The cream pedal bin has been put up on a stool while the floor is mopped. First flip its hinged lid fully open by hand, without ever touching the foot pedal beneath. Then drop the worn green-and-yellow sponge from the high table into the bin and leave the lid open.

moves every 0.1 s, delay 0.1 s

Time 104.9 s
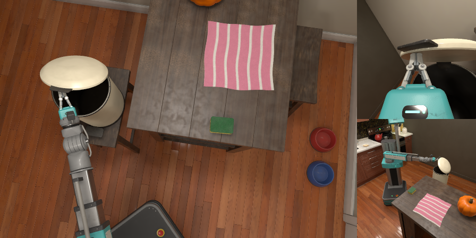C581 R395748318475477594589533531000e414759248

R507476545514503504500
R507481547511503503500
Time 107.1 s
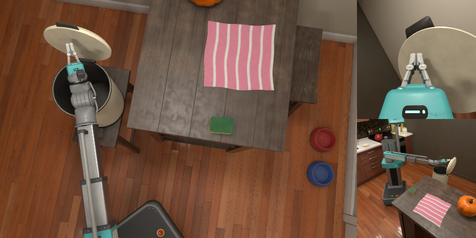C581 R405741354484461591589533530001e417759285

R540529484481503505540
R542532482479504506540
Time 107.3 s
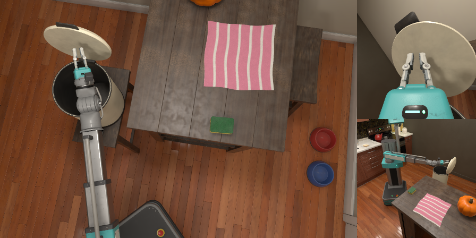C581 R412746351485472595588539526016e423759280

R537528484482503505540
R530522487486503504537
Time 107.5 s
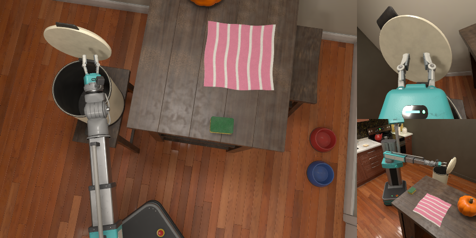C581 R421752347489486598587547517033e430759274

R527520489488503504500
R531522487486504505500
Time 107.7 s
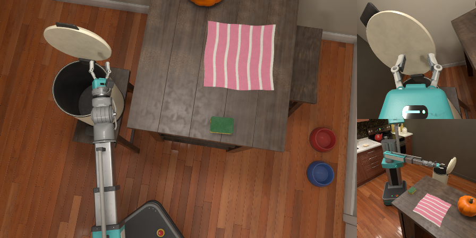C581 R427757344491496600586551510050e434759271

R540527483483506507500
R547531480481508506500
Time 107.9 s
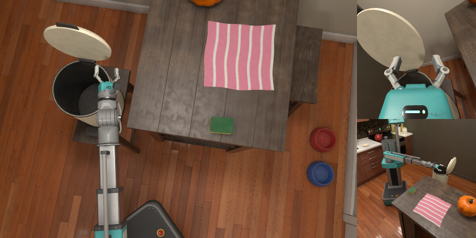C581 R434762341494505600584555503067e439759268

R549531478481509501500
R550529477482510496500
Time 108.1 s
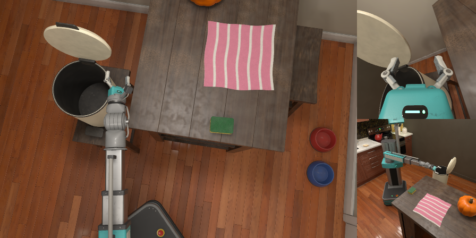C581 R444769337499519598581558490070e445759264

R551526477483511491500
R553523477483512488500
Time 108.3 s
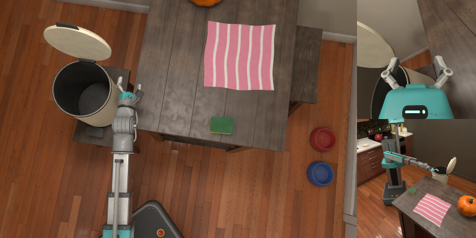C581 R455775332506532595581554477070e451759261

R554520477483514487500
R554516476484516487500
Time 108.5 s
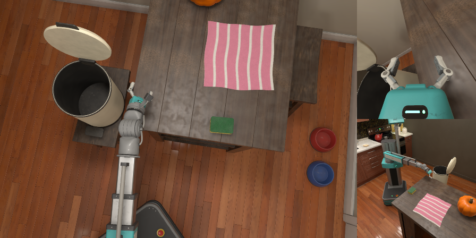C581 R466780327517542589582544464070e457759258

R554513476485518487500
R554510475486520488500
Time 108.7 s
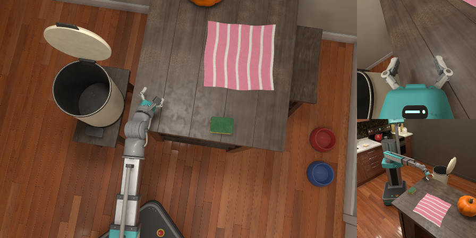C581 R478784321531550581581531450070e461759257

R553506475487521488500
R553502476489523489500
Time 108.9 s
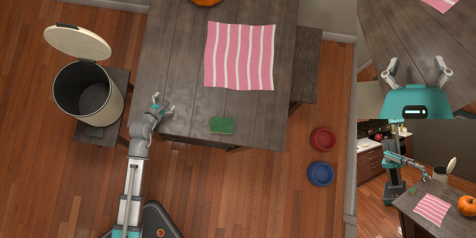C581 R490786316546555569575518436070e465759257

R552500476491524491500
R550498477493525493500
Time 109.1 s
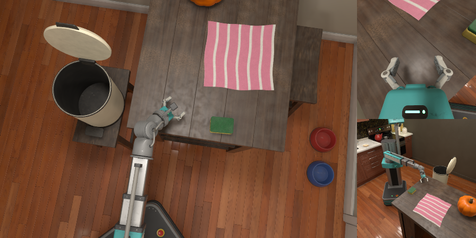C581 R501787310561556556564507423070e468759258

R548496478495526495500
R546497479497527497500
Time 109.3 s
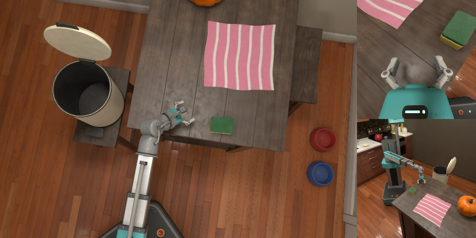C581 R513787305573556540549500413070e473759260

R543498481499527499500
R539499483500525500500
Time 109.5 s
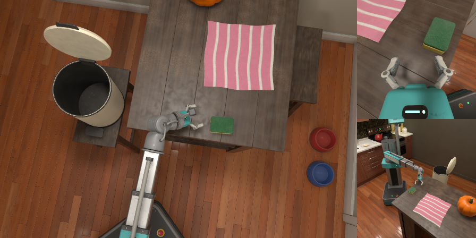C581 R523786300580555524530497405070e479759264

R534500486501522501500
R527500489502518501500
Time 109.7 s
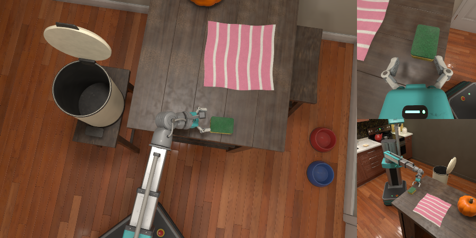C581 R532786296583555508512497401070e485759267

R520500493502513500500
R512500496501508500500
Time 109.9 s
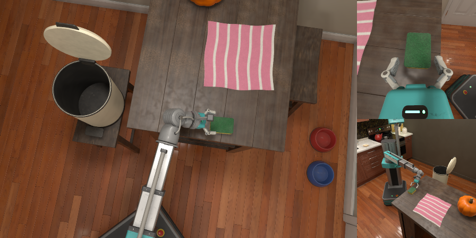C581 R538786293583556497498499400070e491759270

R505500498
R501500500
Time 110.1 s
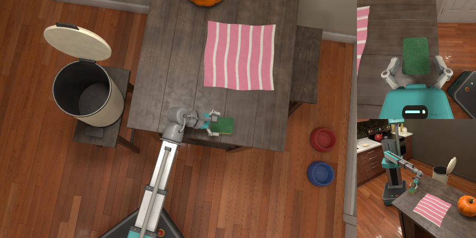C581 R541787292582556492491500400070e494759272

hold
hold
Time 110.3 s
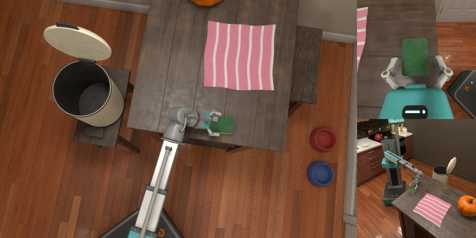C581 R541787292582556492490499400070e494759272

R505503501501500501500
R510506502501499504500
R510508502501499506500
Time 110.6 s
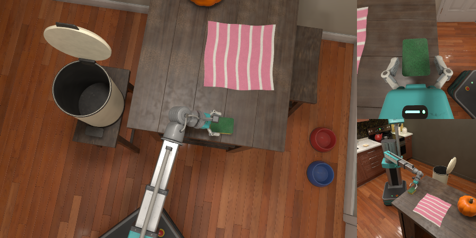C581 R542787292582557492490500400070e495759272

R506509500501500507500
R504511500501500508500
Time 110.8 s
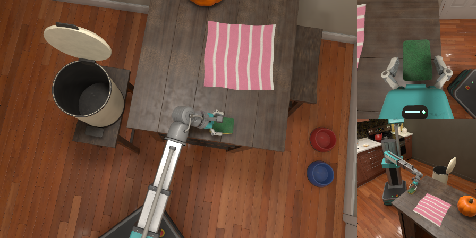C581 R545789292579560493491500400070e498759272

R503511500501500509500
R503511500501500509500
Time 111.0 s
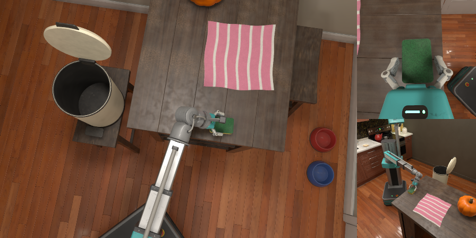C581 R545791292576565494491500400070e501759272

R503511499501500509500
R502509500500500508500
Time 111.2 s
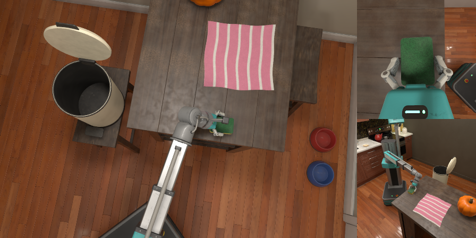C581 R546794292571570494491501400070e503759272

R501506500500500506500
R500503500
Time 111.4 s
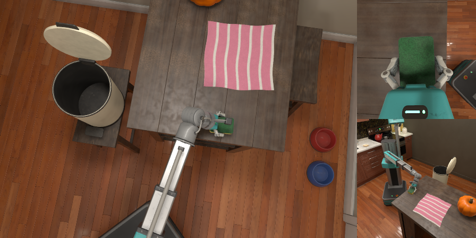C581 R547796292567574494491500400070e506759272

hold
hold
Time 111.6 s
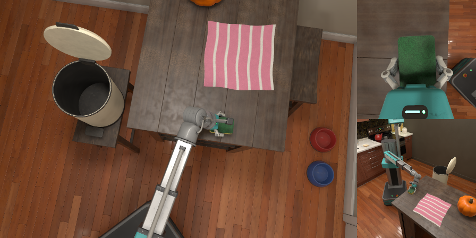C581 R547796292565576494491500400070e507759271

R500500500500500500472
hold
